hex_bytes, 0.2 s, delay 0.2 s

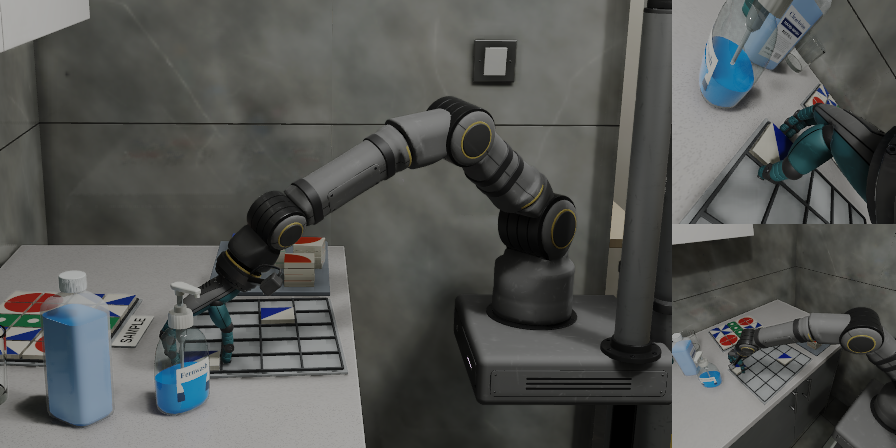R -181 559 1293, 0 100 0, -100 0 -10, 56, tips 13 4 105, 18 72 105, 3 73 105. Base. Camera 1490, 0 27 96, 100 -1 0

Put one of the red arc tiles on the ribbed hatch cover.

7D67E8743800800800410800800800800800800800800800800800800
